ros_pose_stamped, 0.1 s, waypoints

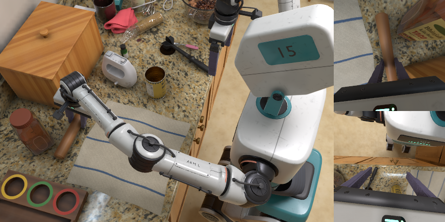R 280 -120 1117, 0 0 -100, 0 100 0, 128. L 684 209 932, 24 3 -97, 96 11 24, 37. Base. Camera 107 597 1946, 25 -47 -85, -91 -42 -4
right_pose: {position: {x: 0.2804, y: -0.1203, z: 1.1166}, orientation: {x: -0.001, y: 1.000, z: 0.001, w: 0.000}}
right_gripper: {position: 0.1280}
left_pose: {position: {x: 0.6839, y: 0.2085, z: 0.9320}, orientation: {x: 0.662, y: 0.740, z: 0.091, w: 0.080}}
left_gripper: {position: 0.0375}
base: {forward: 0.0000, left: 0.0000, turn_left: 0.000}

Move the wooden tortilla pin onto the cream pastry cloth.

right_pose: {position: {x: 0.2798, y: -0.1203, z: 1.1171}, orientation: {x: -0.001, y: 1.000, z: 0.001, w: 0.000}}
left_pose: {position: {x: 0.6638, y: 0.2118, z: 0.9564}, orientation: {x: 0.660, y: 0.741, z: 0.090, w: 0.079}}
left_gripper: {position: 0.0285}
base: {forward: -0.0003, left: -0.0001, turn_left: 0.000}
